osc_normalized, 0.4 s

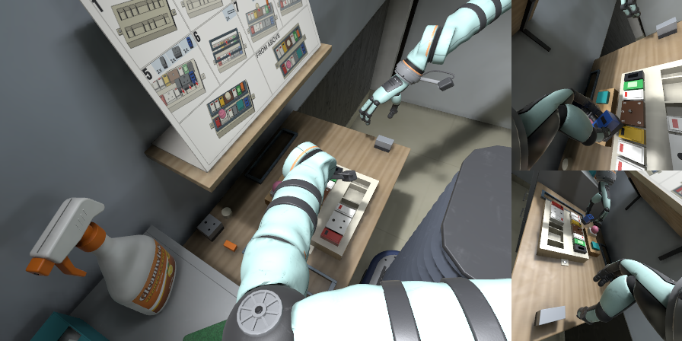R 373 -206 121, 0 0 -100, 71 71 0, 51, tips 13 8 104, 17 71 105, 4 71 105. L 450 79 106, -6 3 -100, -73 68 7, 17, tips 13 -23 104, 17 -53 105, 4 -53 105. Base. Camera 269 408 671, 43 -44 -79, -82 -56 -14

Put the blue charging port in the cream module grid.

[0.002, 0.000, -0.003, 0.000, 0.000, 0.000, -0.25, 0.000, 0.000, 0.000, 0.000, 0.000, 0.000, 0.000, 0.000, 0.000, -0.314, -0.383, 0.001, 0.026, 0.048, -0.614, 0.95, 0.000, 0.000, 0.000, 0.000, 0.000, 0.000, 0.000, 0.000, 0.000, 0.000, 0.000, 0.000]
